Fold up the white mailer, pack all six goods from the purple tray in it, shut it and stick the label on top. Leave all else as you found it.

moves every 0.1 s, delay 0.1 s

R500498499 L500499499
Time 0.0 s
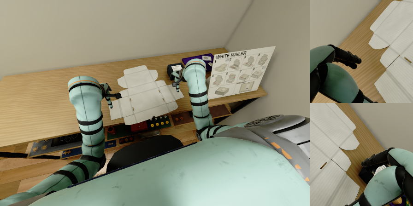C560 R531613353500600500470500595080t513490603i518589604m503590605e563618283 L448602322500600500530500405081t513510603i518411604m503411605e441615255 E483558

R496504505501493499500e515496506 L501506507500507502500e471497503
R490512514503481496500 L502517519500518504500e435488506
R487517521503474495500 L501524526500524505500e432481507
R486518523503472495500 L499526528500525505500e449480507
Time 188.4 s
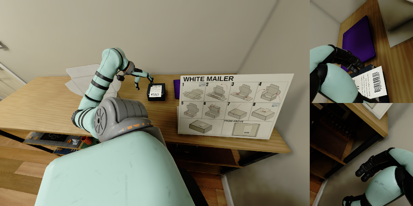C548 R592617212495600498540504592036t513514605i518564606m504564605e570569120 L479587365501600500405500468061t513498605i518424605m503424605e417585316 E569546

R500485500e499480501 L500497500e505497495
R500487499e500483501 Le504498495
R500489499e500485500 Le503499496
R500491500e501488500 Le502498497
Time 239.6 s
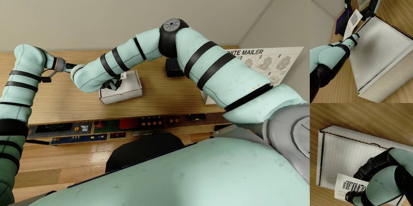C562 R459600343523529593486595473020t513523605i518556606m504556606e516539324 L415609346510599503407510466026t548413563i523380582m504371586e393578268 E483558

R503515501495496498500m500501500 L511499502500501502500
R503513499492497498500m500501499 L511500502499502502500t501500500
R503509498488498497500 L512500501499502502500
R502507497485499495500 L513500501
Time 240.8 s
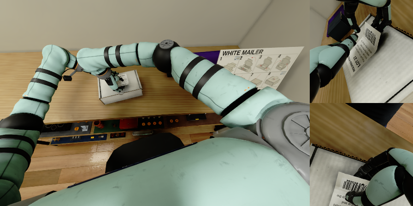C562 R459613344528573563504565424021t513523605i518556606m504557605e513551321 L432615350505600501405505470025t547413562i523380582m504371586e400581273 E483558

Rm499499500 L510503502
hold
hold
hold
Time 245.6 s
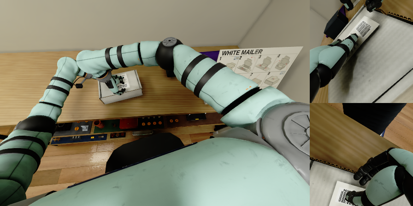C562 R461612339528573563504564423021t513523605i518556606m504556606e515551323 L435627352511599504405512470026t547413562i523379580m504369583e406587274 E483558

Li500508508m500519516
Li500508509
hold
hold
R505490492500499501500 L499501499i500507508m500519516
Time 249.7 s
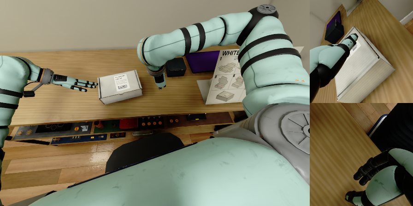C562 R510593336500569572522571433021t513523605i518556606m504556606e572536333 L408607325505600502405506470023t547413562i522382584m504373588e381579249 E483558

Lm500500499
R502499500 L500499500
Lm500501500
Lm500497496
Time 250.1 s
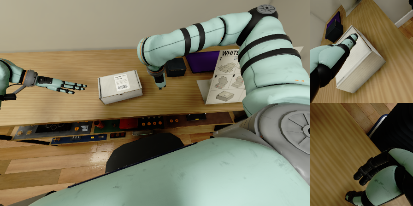C562 R510593336500569572522571433021t513523605i518556606m504556606e572536334 L400605322505600502405506470022t547413562i522382584m504374590e379576246 E483558

hold
R501498498
R501498498
R501499498
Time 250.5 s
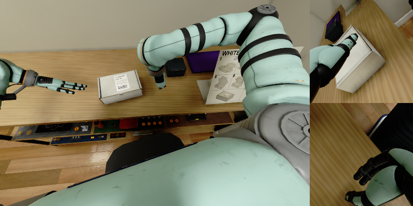C562 R510593336500569572522571433021t513523605i518556606m504556606e572536334 L400605321505600502405505470022t547413562i522382584m504374589e379576246 E483558

hold
Lm500501500
Lm500497496
R502498498t500495500i500505500m500505500
R504496495t500490500i500511500m500510500
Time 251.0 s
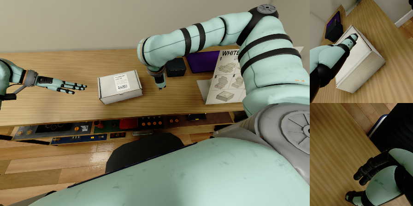C562 R510593336500569572522571433021t513522605i518556606m504557606e572536334 L400605322505600501405505470022t547413562i522382584m504375590e379576246 E483558

R506494492t500485500i500515500m500515500 Lm500497496
R507494491t500482500i500517500m500517500 Lm500501500
R506495492t500481500i500518500m500518500 Lm500497497
R506495493t500486500i500514500m500513500
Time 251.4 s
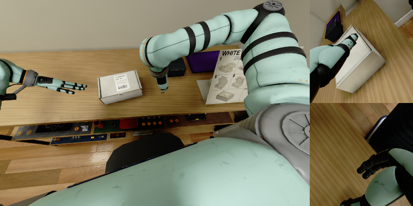C562 R512591333500569572522571433056t513505605i518574606m504574606e573534333 L400605322505600501405505470022t547413562i522382584m504375591e379576246 E483558

R506495493t500492499
R506495492m500503499 Lm500500499
R505496493 Lm500500499
hold
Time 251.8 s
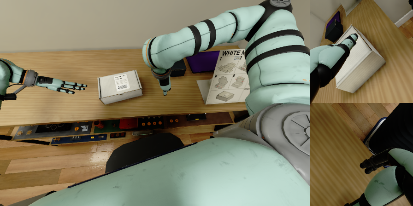C562 R515590330500569573522571433077t513495604i518585606m504584605e575532332 L400605322505600501405505470023t547413562i522382584m504373588e379576246 E483558

R501498499 Lm500501500
Lm500497496
hold
hold
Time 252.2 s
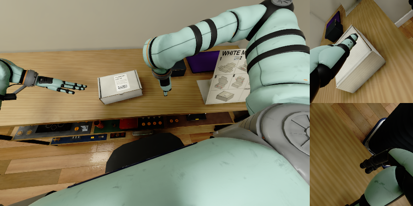C562 R515589330500569572522571433078t513494604i518585606m504585605e575531332 L400605322505600501405505470022t547413562i522381584m504375591e379576246 E483558

hold
hold
hold
hold
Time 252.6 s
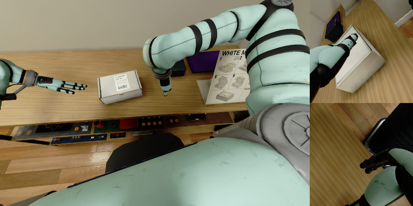C562 R515589330500569572522571433078t513494604i518585606m504585605e575531332 L400605322505600501405505470023t547413562i522381584m504374589e379576246 E483558

done
